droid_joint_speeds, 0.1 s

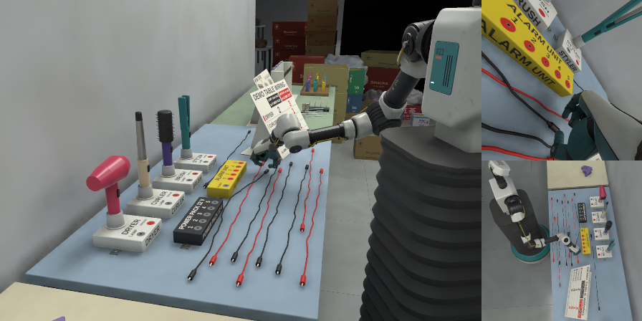R joints -9 39 89 -1 -62 41, 357 -570 824, -20 -28 -94, 82 -58 0, 13, tips 17 27 107, 17 67 108, 6 43 74, -10 40 66, -21 39 60. Torso joints 415. Base. Camera 628 855 1379, -12 -93 -34, -99 12 0

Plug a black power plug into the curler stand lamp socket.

[0.26, -0.37, -0.33, -0.72, -0.12, -0.42, 0.86, 0.000, 0.000, 0.000, 0.000, 0.000, 0.000, 0.000, 0.000, 0.000, 0.000, 0.000, 0.000, 0.000, 0.000, 0.000, 0.000, 0.000, 0.000, 0.00]
